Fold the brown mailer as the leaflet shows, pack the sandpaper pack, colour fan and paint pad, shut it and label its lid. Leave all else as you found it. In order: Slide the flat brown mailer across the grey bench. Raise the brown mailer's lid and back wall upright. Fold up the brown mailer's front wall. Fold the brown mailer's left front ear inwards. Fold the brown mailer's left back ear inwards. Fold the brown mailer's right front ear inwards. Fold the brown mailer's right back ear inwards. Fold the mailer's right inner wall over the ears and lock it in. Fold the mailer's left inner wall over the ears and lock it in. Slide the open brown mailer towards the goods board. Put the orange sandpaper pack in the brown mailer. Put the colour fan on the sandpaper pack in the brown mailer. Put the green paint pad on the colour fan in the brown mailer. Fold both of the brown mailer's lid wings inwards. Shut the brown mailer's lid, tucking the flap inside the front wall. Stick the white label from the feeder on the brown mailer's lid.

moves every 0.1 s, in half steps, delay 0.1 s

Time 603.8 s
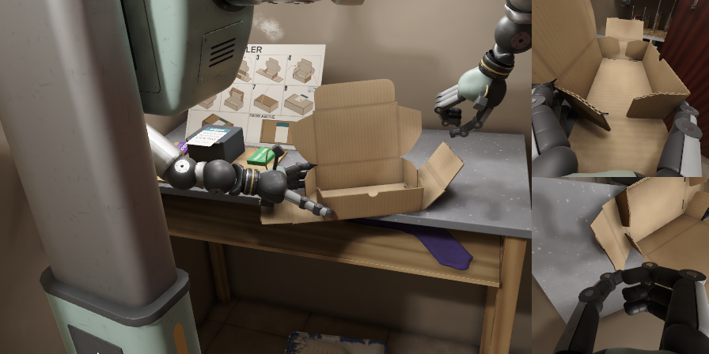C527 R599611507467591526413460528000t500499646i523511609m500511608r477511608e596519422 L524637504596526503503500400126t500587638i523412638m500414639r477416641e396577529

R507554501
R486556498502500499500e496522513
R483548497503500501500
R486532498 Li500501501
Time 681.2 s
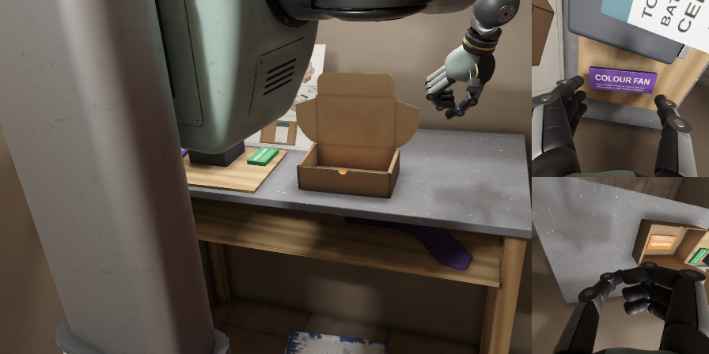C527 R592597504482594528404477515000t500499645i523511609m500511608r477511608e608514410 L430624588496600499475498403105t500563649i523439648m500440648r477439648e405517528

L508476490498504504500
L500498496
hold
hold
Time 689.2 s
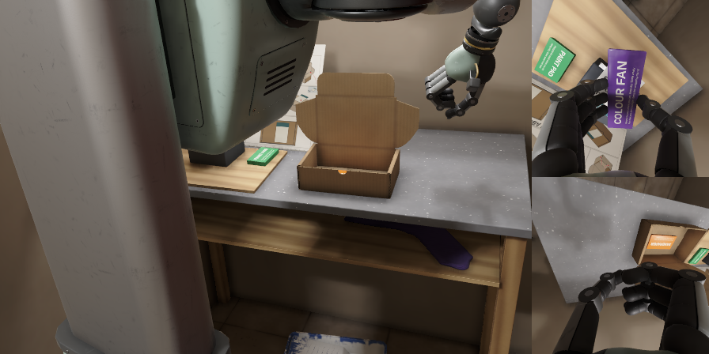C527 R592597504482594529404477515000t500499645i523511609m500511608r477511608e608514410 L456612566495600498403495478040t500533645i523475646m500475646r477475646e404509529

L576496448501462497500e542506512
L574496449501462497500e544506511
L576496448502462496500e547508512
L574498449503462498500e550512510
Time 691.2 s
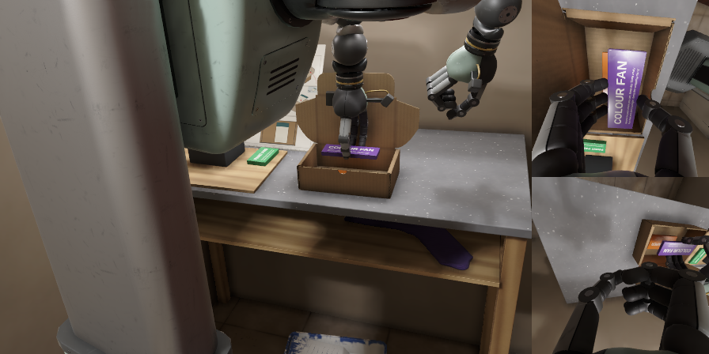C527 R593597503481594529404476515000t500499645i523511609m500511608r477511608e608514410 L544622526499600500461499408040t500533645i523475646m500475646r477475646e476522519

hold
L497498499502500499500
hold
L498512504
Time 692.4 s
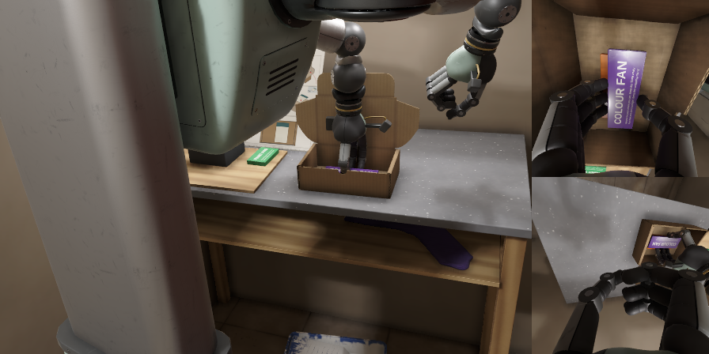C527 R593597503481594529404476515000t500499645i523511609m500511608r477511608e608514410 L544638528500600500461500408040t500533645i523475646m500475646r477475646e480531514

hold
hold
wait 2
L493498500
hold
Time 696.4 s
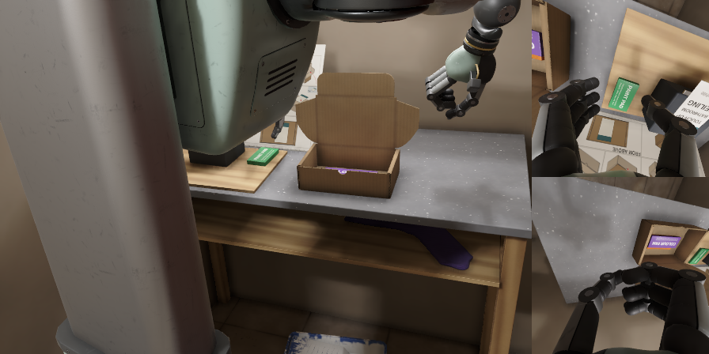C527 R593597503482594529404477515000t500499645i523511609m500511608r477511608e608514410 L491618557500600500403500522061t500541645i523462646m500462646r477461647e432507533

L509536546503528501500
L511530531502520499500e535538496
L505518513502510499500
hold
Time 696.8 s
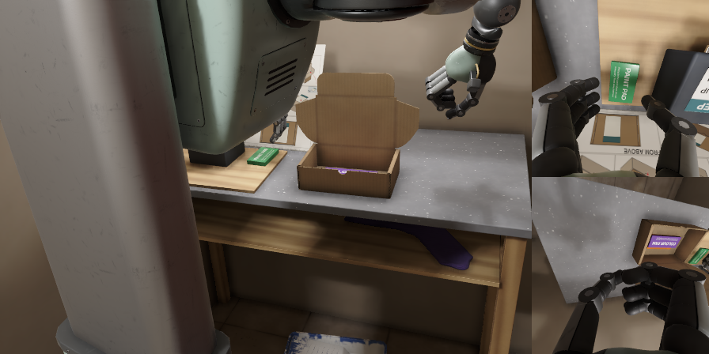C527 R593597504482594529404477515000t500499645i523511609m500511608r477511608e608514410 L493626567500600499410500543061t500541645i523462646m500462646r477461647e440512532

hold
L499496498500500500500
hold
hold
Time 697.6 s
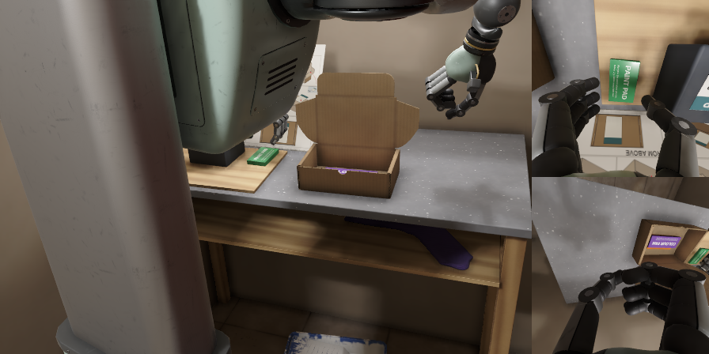C527 R592597503482594528404477515000t500499645i523511609m500511608r477511608e608514410 L493627568500600500410500544061t500541645i523462646m500462646r477461647e440513532

hold
hold
L498522497500502500500t500503500i500496500m500496500r500496500
L496542498t500504500i500495500
L496548498500502500500m500496500r500496500
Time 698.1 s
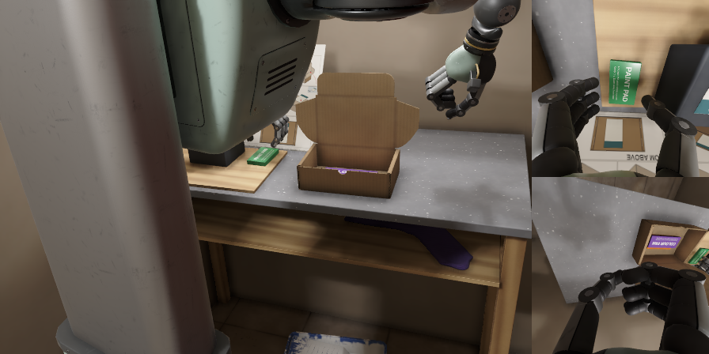C527 R592597503482594529404477515000t500499645i523511609m500511608r477511608e608514410 L493630567500600500410500544064t500542645i523460646m500460646r477460647e441515532

L496544498
L496536498
L498526497
L499514498
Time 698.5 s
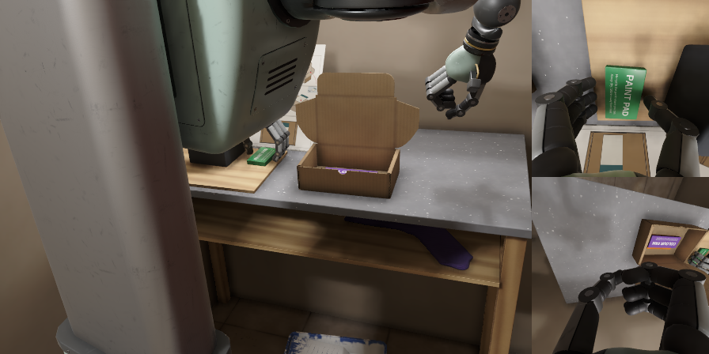C527 R592597503482594528404477515000t500499645i523511609m500511608r477511608e608514410 L492639568500600499411500545069t500544645i523457646m500457646r477457647e444521531

L499504498
Li500500501
hold
Lt500498500i500502501m500502500r500502500
Lt500495500i500505501m500505500r500505500
L497500499503500501500t500491500i500509501m500509500r500509500
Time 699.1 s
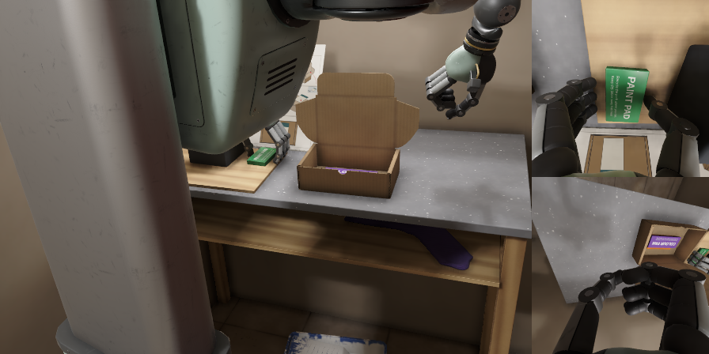C527 R592597503482594529404477515000t500499645i523511609m500511608r477511608e608514410 L493640567501600499411501545069t500544645i523458646m500457646r477457647e444523530

Lt500489500i500512500m500511500r500511500
Lt500489500i500512500m500499500r500510500
Lt500496500i500503500m500501500r500502500
Lt500493499i500501500m500503500r500503500
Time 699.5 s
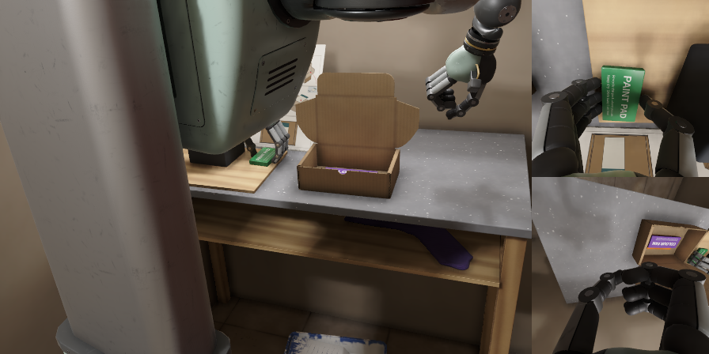C527 R593597503481594529404477515000t500499645i523511609m500511608r477511608e608514410 L493640567501600500411501545052t500536645i523465646m500466647r477466647e444523530

Lt500488497i500504499m500507499r500506498
Lr500507498
Lt500487497i500508499m500508499r500510498
hold
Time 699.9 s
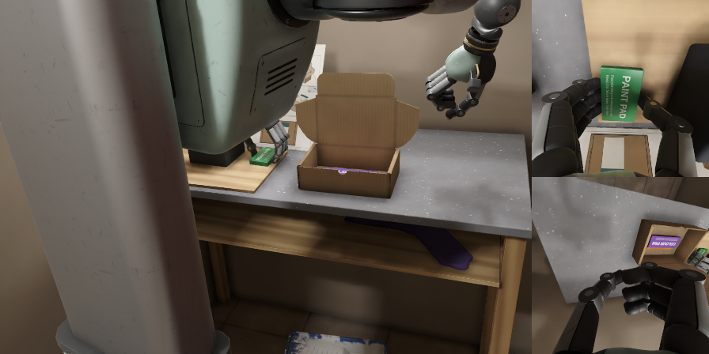C527 R592597503482594529404477515000t500499645i523511609m500511608r477511608e608514410 L493640568501600500411501545051t500534645i523465646m500465646r477466646e444523530

hold
L495480496
L494456490
L495434475
L494426455500498500500e464450510
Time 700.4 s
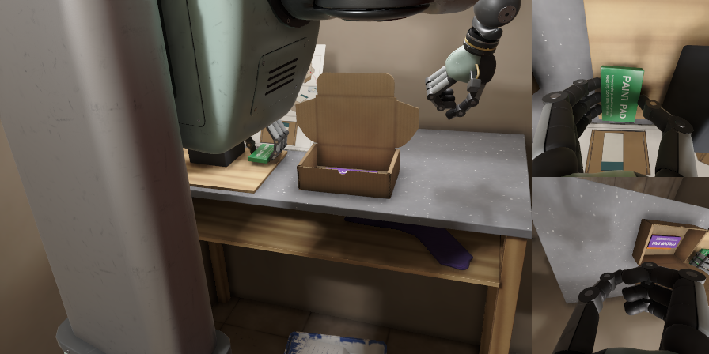C527 R593597504481594528404477515000t500499645i523511609m500511608r477511608e608514410 L492636567501600500411500545050t500534645i523466646m500466646r477466646e442520531

L501436432498494501500e470456504
L514452415498492501500e486472504
L530464410498492501500e503484501
L545472415500492500500e521494499
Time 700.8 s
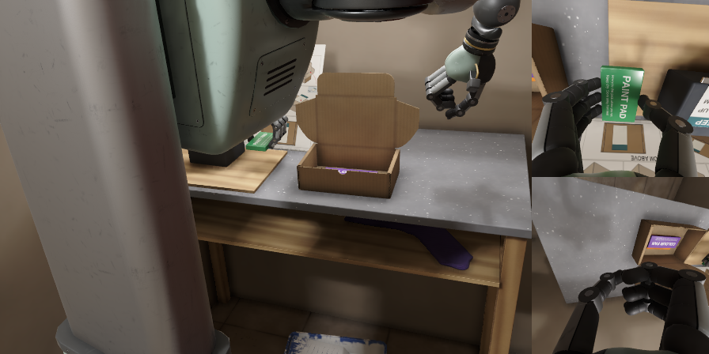C527 R592597503482594529404477515000t500499645i523511609m500511608r477511608e608514410 L493623553500600500409500542050t500534645i523466646m500466646r477467646e433510533

L562482428500494500500e547502497
L582488442e575504493
L593494453e593508488
L597496463e596512482
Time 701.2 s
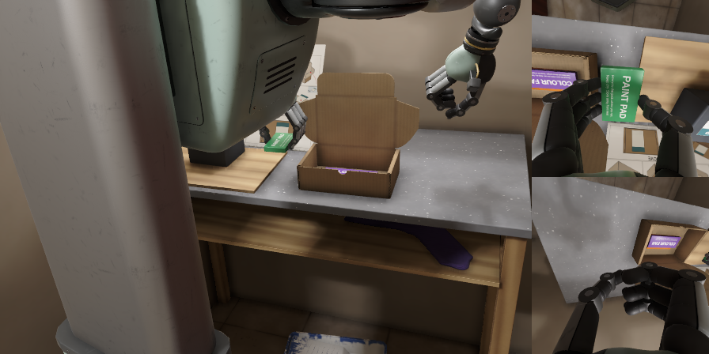C527 R592597503482594529404477515000t500499645i523511609m500511608r477511608e608513410 L506618538500600501408500538050t500534645i523466646m500466646r477467646e442509532

L595496469e592512475
L596498466e595512469
L593504468e596514461
L587514474
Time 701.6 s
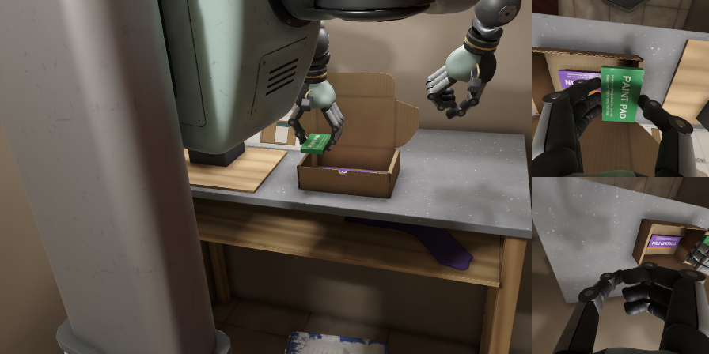C527 R593597503482594529404477515000t500499645i523511609m500511608r477511608e608514410 L527618531500600500408500538050t500534645i523466646m500466646r477467646e462511527

L566534486
L545554497
L521562504
L508556505
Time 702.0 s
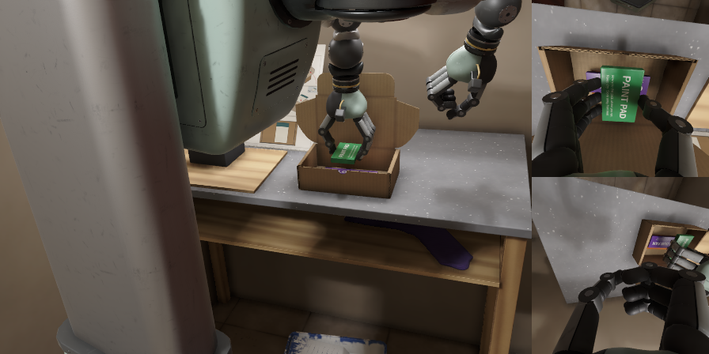C527 R593597503481594529404476515000t500499645i523511609m500511608r477511608e608514410 L543626527499600499408499538050t500534645i523466646m500466646r477467646e478518518

L500542504
L498528501
L497514499
L496504498502500499500
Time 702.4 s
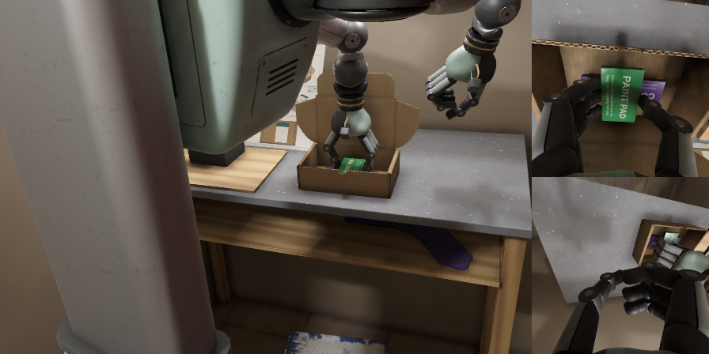C527 R593597503482594529404477515000t500499645i523511609m500511608r477511608e608514410 L544636528500600499407500538050t500534645i523466646m500466646r477467646e482525514

hold
hold
hold
Rt500490504i500504511m500504511r500503511
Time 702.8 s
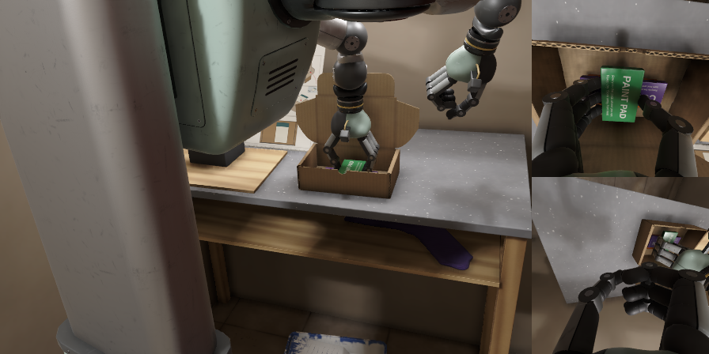C527 R593597503481594529404476515000t500499645i523511609m500511608r477511608e608514410 L545636528500600500408500538050t500534645i523466646m500466646r477467646e481525514

Rt500465508i500520531m500520531r500520531
Rt500447506i500546538m500547538r500546538
Rt500436497i500556526m500556526r500556526
Rt500451493i500541509m500541509r500541509
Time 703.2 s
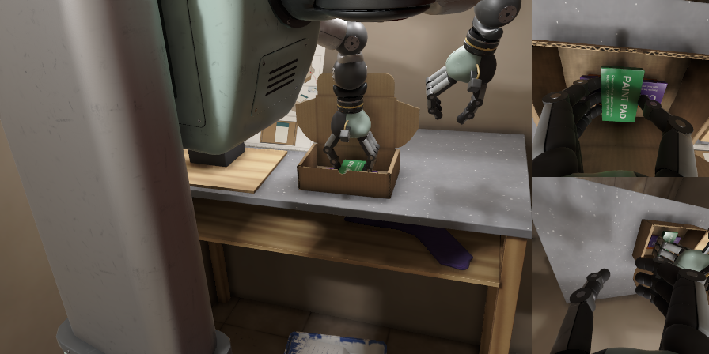C527 R593597503481594529404476515056t500466654i523540645m500540645r477540644e608514410 L545636528500600500408500538050t500534645i523466646m500466646r477467646e481525514

Rt500468492m500519500r500519500
Rt500484494i500510498m500510498r500509498
Ri500506499m500506499
Rt500499498i500499499m500500499r500500499 Lt500490498i500505499m500505499r500507499
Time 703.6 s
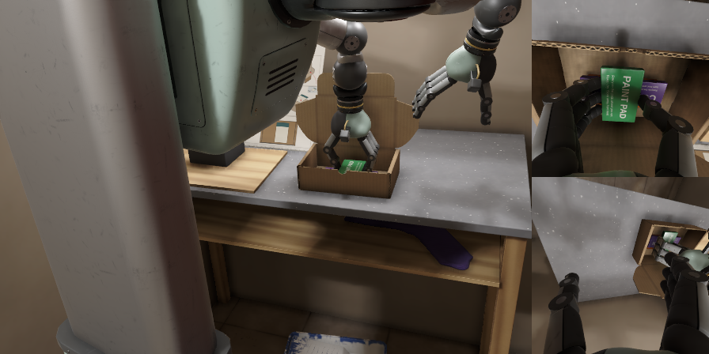C527 R593597503481594529404476515126t500426646i523572647m500572647r477571647e608514410 L545636528500600500408500538050t500534645i523466646m500466646r477467646e481525514

R494496506502496499500t500504499i500493500m500494500r500494500 Lt500497500i500502500m500502500r500502500
R491494512503492498500t500508500i500489500m500490500r500490500 Lt500501500i500499500m500499500r500499500
R490492515505490497500t500510500i500489500m500489500r500489500
R490492518505488497500t500511500i500489500m500489500r500489500 L497498499i500498500m500498500r500499500
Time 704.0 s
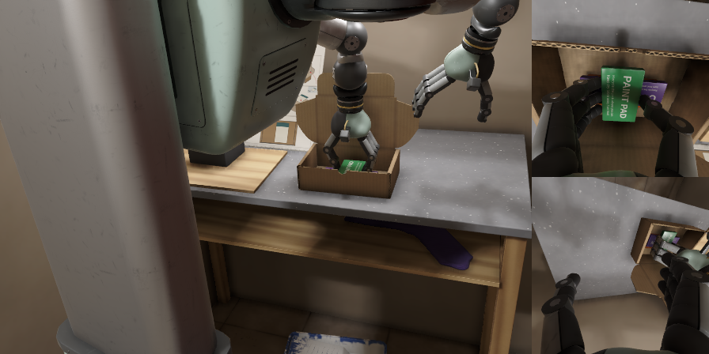C527 R592597505481594529403477511117t500431645i523564647m500565647r477564647e608513411 L544636528500600500408500538052t500536645i523466646m500466646r477466646e481525514

R490492518505488497500t500509500i500489500m500489500r500489500 Lt500500499r500499500
R490492518505488497500t500507500i500489500m500489500r500489500 L497494499t500502500i500496500m500496500r500497500
R490490518505488497500t500506500i500489500m500489500r500489500 L495472496t500506500i500493500m500494500r500495500
R487490517505488497500t500507500i500489500m500489500r500489500 L491450496501504497500i500495500
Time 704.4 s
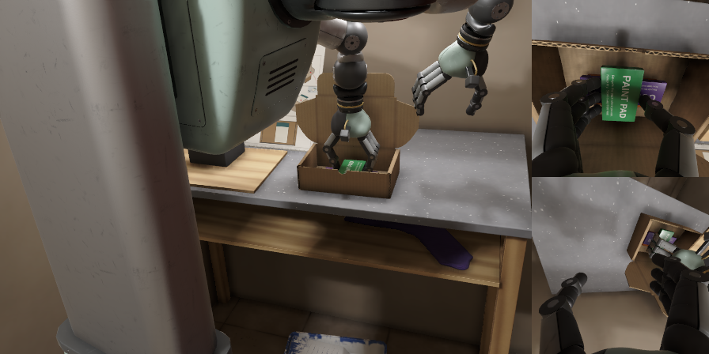C527 R590595509480593531402479501094t500441646i523551647m500552647r477551647e607513414 L544635528500600500408500538056t500537645i523463646m500463646r477464646e481525514

R487492517505488497500t500508499i500488500m500489500r500488500 L481436500505512492500t500504500i500498500m500497500
R487492517505488497500t500509499i500488500m500489500r500488500 L472430503509522488500e440442543
R486492520505488497500t500510500i500490500m500489500r500490500 L465428504510528485500e428440543
R486494520505488497500t500510500i500495500m500495500r500495500 L460432507510528485500e425446538
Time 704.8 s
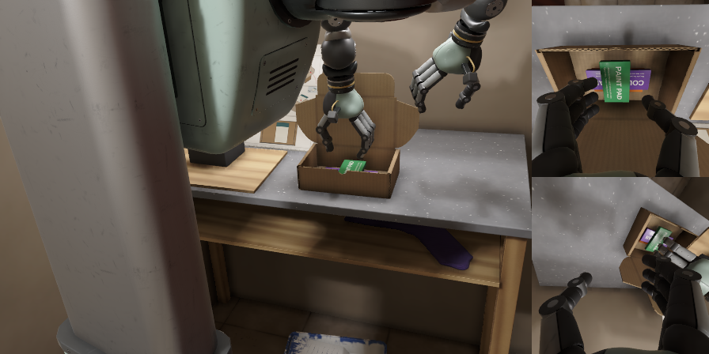C527 R588594513479592533402481491073t500449645i523538647m500539647r477538647e606512416 L541621528507600505413504549064t500541645i523460646m500460646r477461646e472515522

R488496519505488497500t500511500i500497500m500495500r500496500 L458436516511528484500
R489494521507488496500t500510500r500498500 L455436522511530484500
R486496520505488497500t500506500m500499500r500499500 L451440527511530484500
R485496521505488497500t500506499i500495499m500495499r500496499 L448438534511530484500
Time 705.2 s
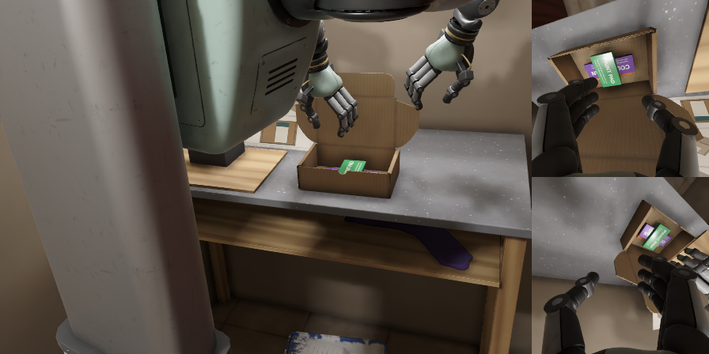C527 R586593518478591535403484481056t500460645i523534647m500534647r477534647e604512420 L532607532521597510427509567064t500542645i523460646m500460646r477460646e453504530

R485498521505488497500t500501500i500499500m500499500r500499500 L444440536511528484500
R485498521505488497500t500503500 L448446538510528485500
R486498523505488497500t500503500r500501500 L463456550510528485500
R486498523505488497500i500501500m500501500r500501500 L480470561510528485500e444496496
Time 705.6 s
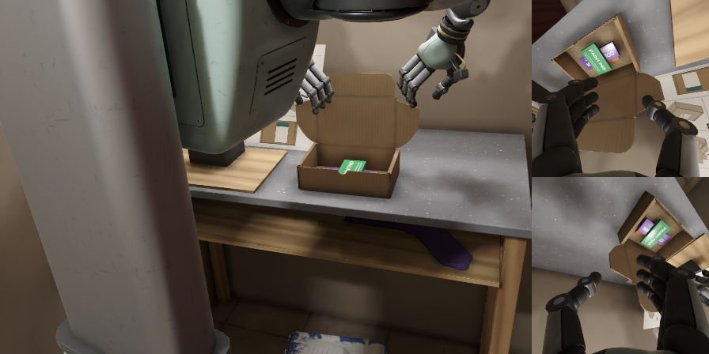C527 R583593523477590536405487472052t500463645i523532647m500532647r477532647e602512424 L522595541536593512445511583064t500542645i523460646m500460646r477460646e429498532

R487500522505488497500 L497486558509522488500e468504498
R487500522505490497500t500501500 L504496546508514490500e493504500
R490500518505490497500 L504500523504508495500e503506501
R491498512505492497500
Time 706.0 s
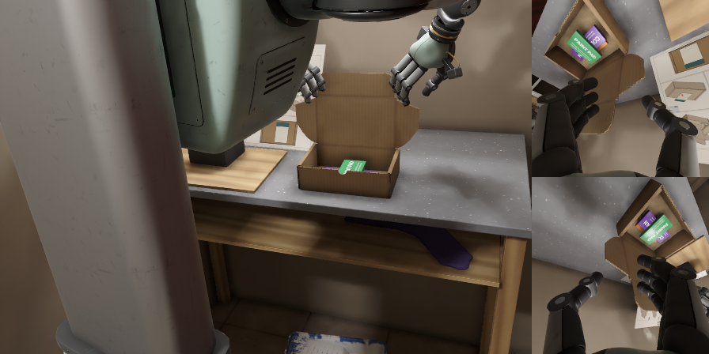C527 R580593529476590537408490463050t500465645i523533647m500533647r477533646e599511428 L521593553545589512458510590064t500542645i523460646m500460646r477460646e421497531

R492496510503494498500
R492498507502494499500 L500498496
hold
hold
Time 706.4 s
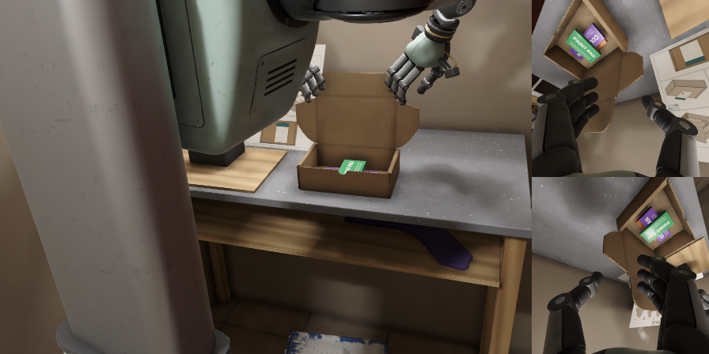C527 R578593532475589537409492458050t500465645i523533647m500533647r477533646e597511431 L521592553546588511458510590064t500542645i523460646m500460646r477460646e420498531

R499498498
hold
hold
hold
R497516499 L502514499t500496500i500504500m500504500r500503500
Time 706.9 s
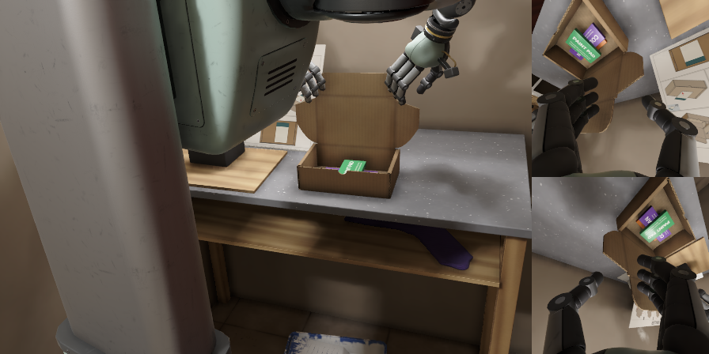C527 R578593532475589537409492459050t500465645i523533647m500533647r477533646e596511431 L521592553545588511458510590064t500542645i523460646m500460646r477460646e420498531

R494534501 L503532498500502500500t500495500i500505500m500505500r500505500
R490546503499502503500 L503544498
R492544507 L504544500t500495500i500505500m500505500r500505500
R490540503500502500500 L503538498501502502500t500493499
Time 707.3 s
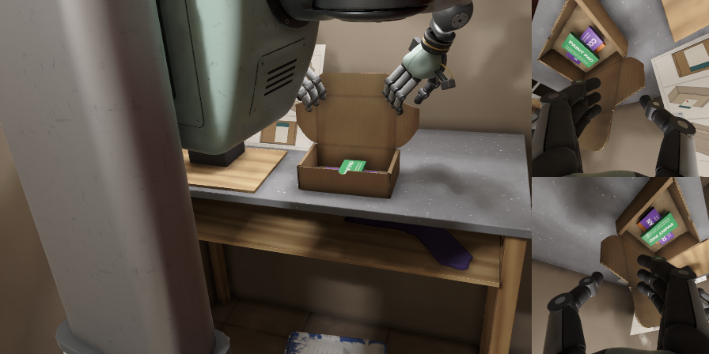C527 R577601533474589537409490459050t500465645i523533647m500533647r477533646e595515433 L522600553546588511459510591056t500538645i523464646m500464646r477464646e422501532

R494530501 L502530496t500499500i500501500m500501500r500501500
R495516499 L501516495t500497500i500501500m500501500r500502500
R499502498500500500500 Lt500501500r500501500
hold
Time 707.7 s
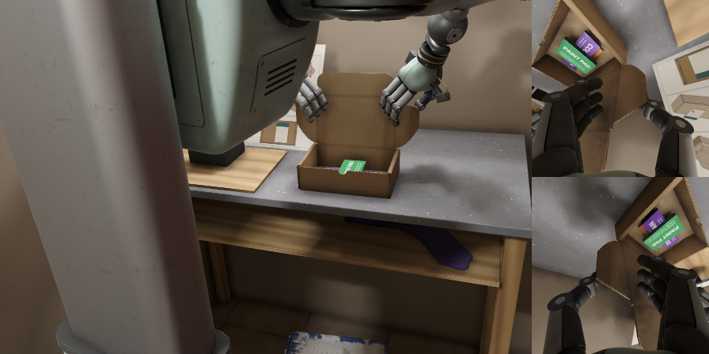C527 R576607534474589537409491460050t500465645i523533647m500533647r477533646e593519435 L523605553545589511460509591050t500534644i523466646m500466646r477467646e425505532

L499498498t500501500
R498498497498502501500t500502500i500498500m500498500r500498500 L499498498497498499500t500499500i500501500m500501500r500502500
R497496495494514506500t500505500i500495500m500495500r500495500 L499498498493488500500t500496500i500504500m500505500r500505500
R496494493490524511500 L499496498487478498500e507502500
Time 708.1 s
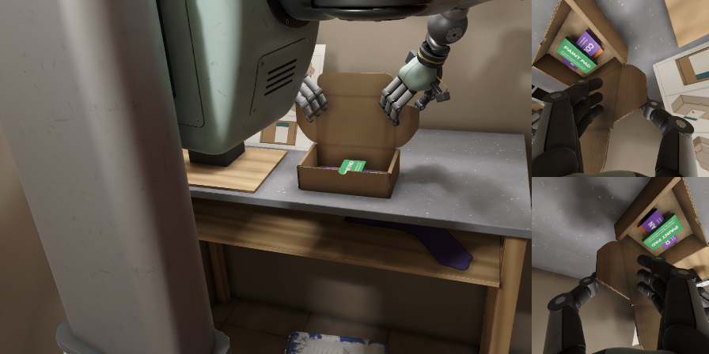C527 R576607534474590536408489462049t500466645i523532647m500532647r477532647e592519435 L523605553545589510458511590050t500534644i523467646m500467646r477468646e424505532

R497496490486528511500t500505500i500495500m500495500r500495500 L499496494489474497500t500496500i500504500m500505500r500505500
R497496490486530511500t500505500i500495500m500495500r500500501 L497496490496476498500t500501500i500504500m500505500r500505500
R496496489486530508500t500501500i500495500m500495500r500501500 L495496487498474497500i500504500m500505500r500499500
R493496488488530507500t500499500i500495500m500495500 L495498484497470495500i500504500m500505500r500499500
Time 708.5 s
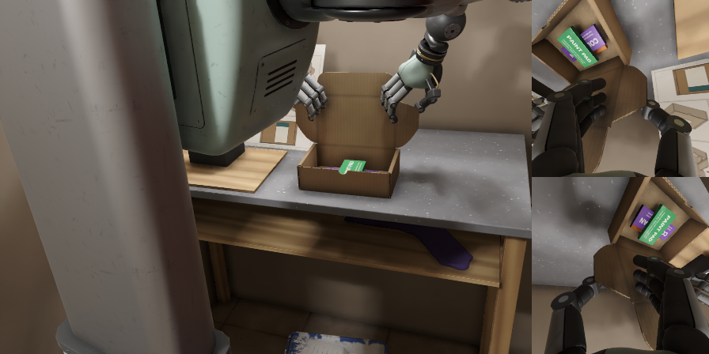C527 R575606533475591533404479484038t500471645i523526647m500526647r477531647e591520436 L522605552544589513443517580041t500532645i523472646m500473646r477472647e424506532

R490496487488530507500i500495500m500495500r500499499 L496498481497468495500i500504500m500505500
R487496487488532507500i500495500m500495500e493500511 L499498479499468494500i500504500m500505500
R484498489488534507500i500495500m500495500r500499500e491498512 L504498479499468491500i500504500m500505500
R483498491488534507500i500495500m500495500e488504514 L506498478499470491500i500504500m500505500
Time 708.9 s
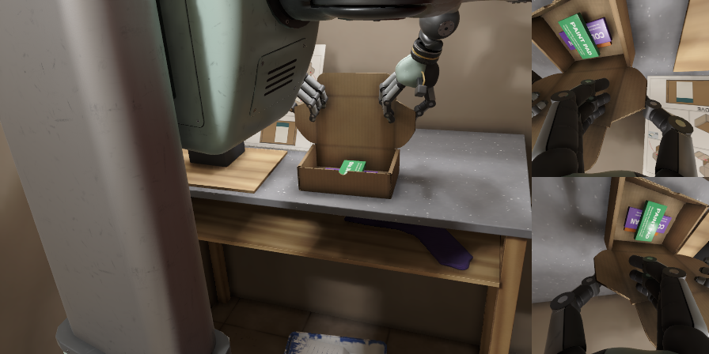C527 R573606530477593529404474509034t500469645i523520647m500521647r477531647e591520437 L522605549544587522426521564038t500534645i523476646m500478646r477470647e422507532

R481500492488530507500i500495500m500495500 L508500479500474493500t500500501i500504500m500505500
R481500495489526504500i500495500m500495500 L511502479503478493500i500504500m500505500
R481502495494518501500i500495500m500495500 L511502479506488494500i500504500m500505500
R479504496499508498500i500495500m500494500 L509502480508496498500t500499500i500504500m500505500
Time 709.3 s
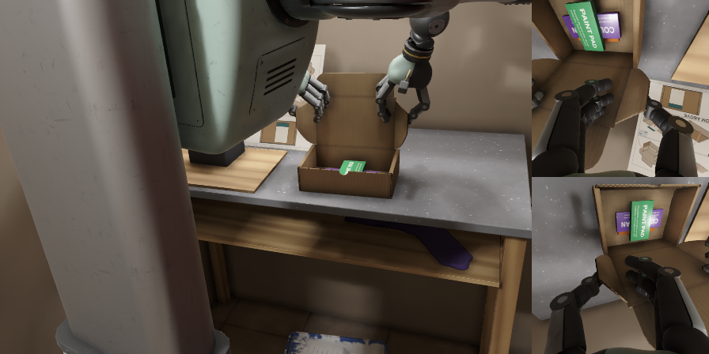C527 R569606529480594526409472531029t500468645i523515647m500515647r477529646e589521438 L523605546544584531417525550034t500536645i523481646m500484646r477470647e424510532

R483504494500502496500i500495500m500494500 L510500482507498500500i500504500m500505500
R484502496t500501500i500495500m500494500 L511500484505498501500t500499499i500504500m500505500e529498501
R486502497501498497500i500495500m500494500 L513500487t500499499i500504500m500505500
R489500497t500501500i500494500m500495500 L513500490503500501500t500499499i500504500m500505500
